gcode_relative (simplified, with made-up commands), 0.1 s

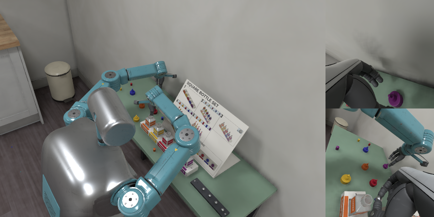R 477 193 134, -1 0 -100, 64 77 -1, 2, tips 18 34 106, 18 58 108, 6 44 65. L 698 431 65, 0 0 -100, -50 -86 1, 56, tips 15 -11 124, 21 -82 125, 4 -82 125. Base. Camera -148 -657 1092, 47 58 -66, 81 -59 6

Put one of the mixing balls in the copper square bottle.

T1 G91 G1 X0.2 Y3.1 Z-8.5 A0.0 B0.0 C0.0 S0.5
